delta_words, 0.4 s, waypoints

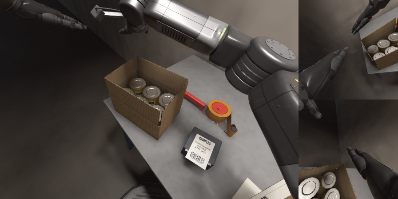R -58 282 493, -1 100 9, -13 -9 99, 30, tips 59 102 75, 26 142 99, 4 152 103, -18 143 99, -41 116 91. L -294 231 437, -1 100 -2, -51 -2 -86, 30, tips 56 -104 74, 27 -144 97, 4 -153 102, -18 -145 97, -40 -123 85. Base. Head 5 47. Camera 598, 0 77 64, 100 0 0

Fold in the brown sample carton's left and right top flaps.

R right 2 close 1t497502499i500502497m500501499r500501498l501506494 L right 2t500500501i500500500m500500500r500500500l500500500 B496511483
